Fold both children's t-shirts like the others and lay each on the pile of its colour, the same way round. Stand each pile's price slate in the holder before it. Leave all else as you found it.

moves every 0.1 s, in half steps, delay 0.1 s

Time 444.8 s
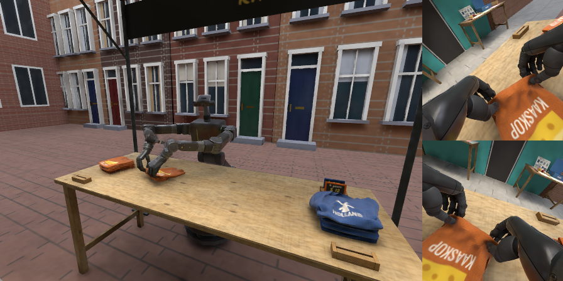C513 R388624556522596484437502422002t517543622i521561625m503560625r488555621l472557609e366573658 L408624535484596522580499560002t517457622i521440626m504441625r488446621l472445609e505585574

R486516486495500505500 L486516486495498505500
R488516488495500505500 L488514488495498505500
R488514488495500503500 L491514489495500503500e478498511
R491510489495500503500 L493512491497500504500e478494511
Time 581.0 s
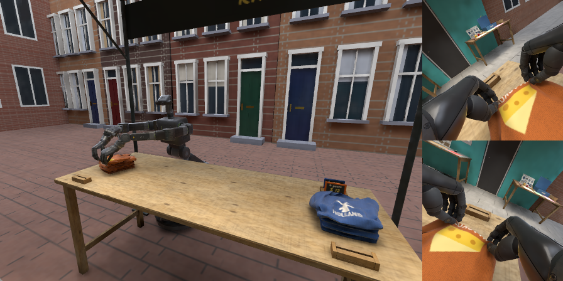C513 R290616592514596474446485417000t516543622i521557626m504555625r488551622l472553609e288574705 L312616573472596509572515567000t516457622i521443625m504446624r488448622l472446610e419572611

R504500503t499487502i500507500m500509501r500511500l500509500 Lt499513502i500494500m500491501r500489500l500491500
R503498505t499491502i500502500m500504501r500507500l500506500 L503498505500500498500t498510502i500497500m500495501r500493500l500494500
R503496506502500498500t499486502i500508500m500507501r500509500l500507500 L503496506502500498500t499513502i500492501m500492501r500491500l500493500
R503492505t499491501i500502500m500501500r500503500 L503492506504502499500t499507501i500497500m500497500r500497500
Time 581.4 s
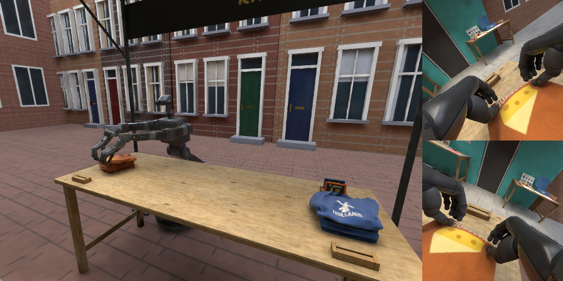C513 R290616593514596475446486417013t515534624i521561625m504561626r488561622l472562609e288574705 L313616574472596509572514567014t515467624i521438625m504438625r488438622l472438610e419572611

R504488503502500498500t500486500i500507500m500507500r500508500l500509500 L504488503505500497500t500512500i500493500m500493500r500492500l501491500
R504484503505500497500t500493500i500501500m500501500r500502500l500503500 L502484502503500496500t500506500i500499500m500499500r500499500l501497500
R500476502t500490500i500506500m500506500r500506500l500507500 L500474502503500496500t500509500i500494500m500494500r500494500l500493500
R500466502503500496500t500495500i500503500m500503500r500503500l500503500 L502466502503500496500t500501500i500497500m500497500r500497500l500497500
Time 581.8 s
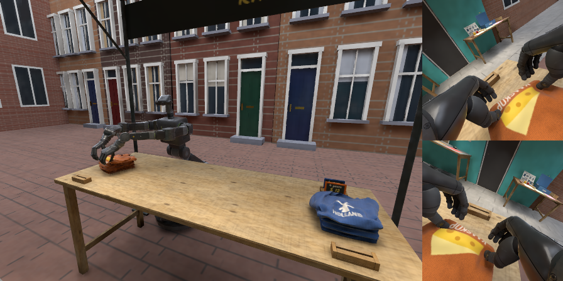C513 R291613593516596477446489417029t515522624i521566625m504566626r487567622l472569609e289573704 L313613574475596512573511568029t515477624i521433625m504433625r488433622l473431610e418571612

R503456505503496496500t500495500i500508500m500508500r500508500l500508500 L505454509505496497500t500505500i500492500m500492500r500492500l500492500
R509446509505494497500t500502500i500503500m500503500r500503500l500503500e505472495 L510448516505494497500t500499500i500497500m500497500r500497500l500497500
R514440518504496499500t500498500i500507500m500507500r500507500l500507500e502466502 L517440523502494498500t500505500i500493500m500493500r500493500l500493500e514462500
R520436527504498499500t500501500i500503500m500503500r500502500l500502500e497466510 L524438530502498498500t500501500i500498500m500498500r500498500l500498500e522460499
